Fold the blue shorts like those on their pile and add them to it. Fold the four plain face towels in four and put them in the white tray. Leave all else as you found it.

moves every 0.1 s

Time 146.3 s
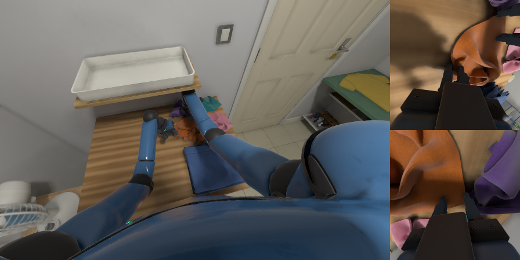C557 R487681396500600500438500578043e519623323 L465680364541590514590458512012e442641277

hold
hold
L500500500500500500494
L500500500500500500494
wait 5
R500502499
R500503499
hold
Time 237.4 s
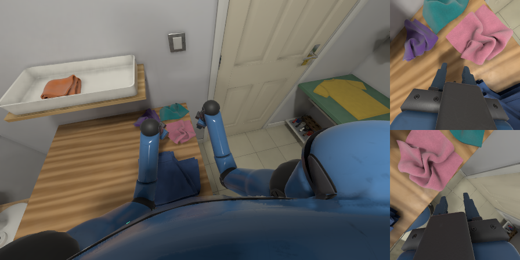C557 R503662371483594530534477591040e537648288 L450659354496589545580530448039e445649258

R476504510498486497497 L511511518494516503500
R475505512498486497500 L509511522494517502500
R477505513497486498500 L506510525495517502500
R478505513497485498496 L504509526495516503497
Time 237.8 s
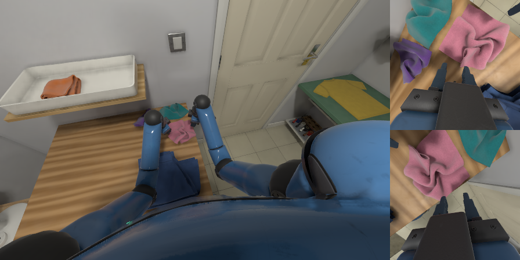C557 R493664376481596522513480597036e532645296 L454664364503593537563528427039e446645269

R481506514498485497500 L502509525495516503500
R485507514498486497500 L500510524495516503500
R489508514497488498500 L499510521494514502500
R492508513496490498500 L498510517493512500500
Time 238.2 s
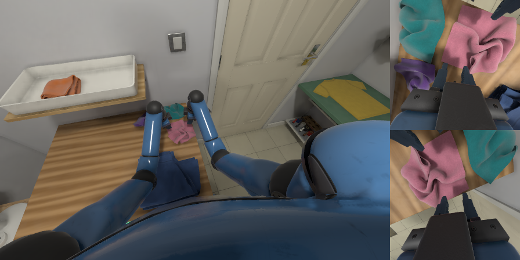C557 R486668382482597514492484598036e528640305 L454669374507596527544522413036e446639281

R495509513494492498500 L497511514492509499500
R496510512493493498500 L496511513491506499500
R496511511493494498500 L497510512491505498500
R497511510494495498500 L497510511491505498500
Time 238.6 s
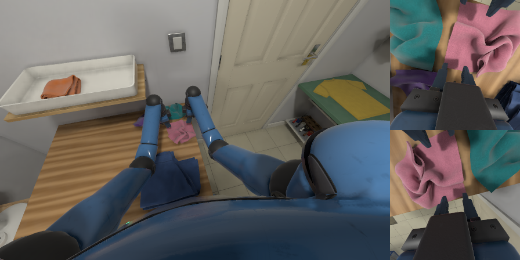C557 R484673387484599502481495598036e525633313 L452674379512599513535508407036e444631292

R497511509494496498500 L497509510492505498500
R497510508495496498500 L498507508493504498500
R498508506496496498500 L499506506495503499500
R499507504497497499500 L499505504496503499500
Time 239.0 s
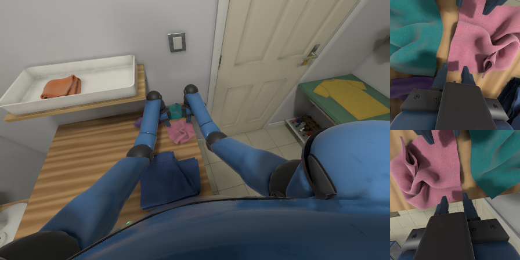C557 R483677390487599493475504597036e522627320 L451678383514599502529498404036e443622301

R500506503497498500500 L499503503496503499500
R500504503498499499500 L499502502497502500500
R499502501 L499501501
R499500500
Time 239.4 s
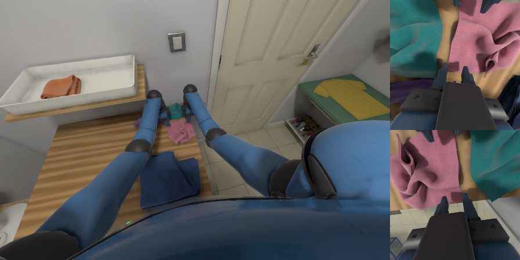C557 R483679391488599490474506596036e521624323 L451679383515599498526494404036e443618305

hold
hold
hold
hold
L500500501
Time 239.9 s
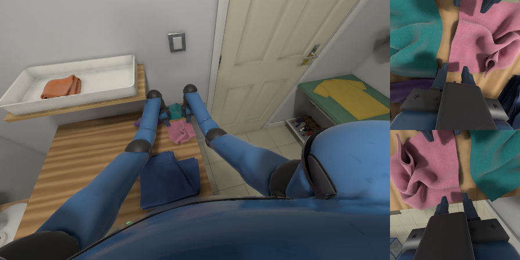C557 R483679391488599491474506596036e521624323 L451679384515599498527494404036e442618305

R501500500 L501500501
L501500501
hold
hold
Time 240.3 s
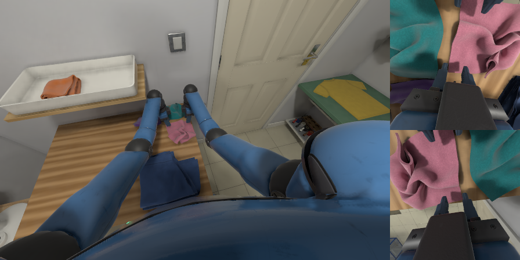C557 R483679392488599491474506596036e521624323 L451679384515599498527494404036e443617305

R500506501500499499500 L500506500499499502500
R500512501501498497500 L500512500499498504500
R501514501502498496500 L500514501499498504500
R501513501502499496500 L500512501500498504500
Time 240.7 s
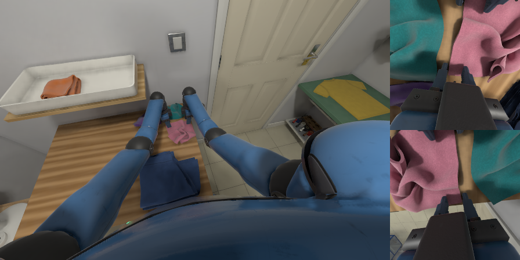C557 R483684392493599492472506596036e520623323 L451684385510599497529494405036e444615307

R501507501 L500507501500499503500
R500502500
hold
hold
hold
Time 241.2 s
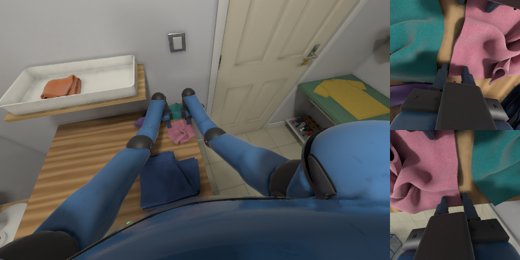C557 R483685392494600493472505596036e519623323 L451685385508600497530495405036e445614308

hold
L500500499
R500501500 L500501499
hold
R500501500 L500501500
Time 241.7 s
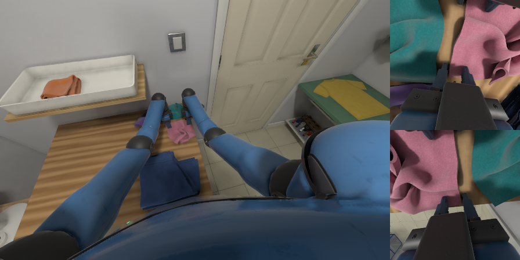C557 R483686392494600493472505596036e519623324 L451686384508600497530495405036e445614307

R500501499 L500502500
R500502499
hold
L500501500
